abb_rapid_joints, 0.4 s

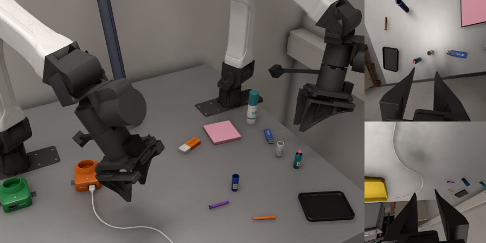R joints 30 0 113 39 83 1, 350 -107 945, 35 35 -87, -53 84 12, 44. L joints -22 0 115 59 70 39, 328 317 941, 21 -29 -93, -83 45 -32, 48. Camera 882 -270 1495, -72 37 -58, 45 89 -1
T_ROB_R: MoveAbsJ [29.8,0.2,112.6,38.6,82.6,1.4], vmax, fine, tool0;
T_ROB_R: g_MoveTo 43.5;
T_ROB_L: MoveAbsJ [-22.1,0.2,115.4,59.1,69.9,39.2], vmax, fine, tool0;
T_ROB_L: g_MoveTo 47.9;

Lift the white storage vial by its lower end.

T_ROB_R: MoveAbsJ [38.1,16.5,94.6,46.7,80.7,-14.8], vmax, fine, tool0;
T_ROB_R: g_MoveTo 35.5;
T_ROB_L: MoveAbsJ [-25.6,1.5,118.7,60.0,67.0,52.5], vmax, fine, tool0;
T_ROB_L: g_MoveTo 40.9;
